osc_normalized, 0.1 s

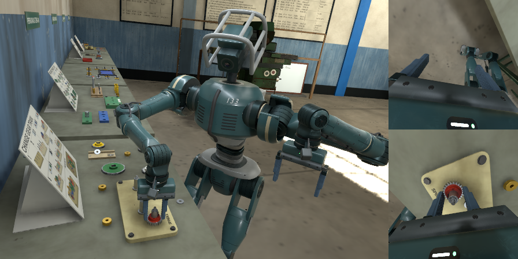R 490 25 45, 0 0 -100, 73 -68 0, 44. L 272 372 208, -1 0 -100, 0 -100 0, 110. Base. Camera 1049 494 607, -79 -50 -34, -56 82 10

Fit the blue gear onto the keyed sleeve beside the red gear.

[-0.001, 0.000, 0.078, 0.000, 0.000, 0.000, 0.20, 0.000, 0.000, 0.000, 0.000, 0.000, 0.000, -1.00, 0.000, 0.000, 0.000]
